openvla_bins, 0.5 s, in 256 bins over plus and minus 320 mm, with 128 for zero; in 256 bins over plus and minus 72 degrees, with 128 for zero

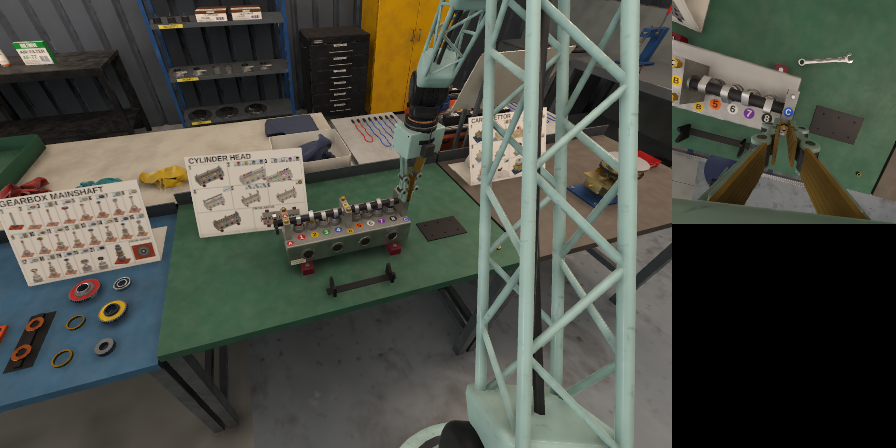R 235 -102 998, 0 73 69, 91 -28 30, 12. Base. Head -16 43. Camera 1621, 0 -73 -68

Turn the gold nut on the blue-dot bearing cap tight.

128 128 128 128 128 128 39 128 128 128 128 128
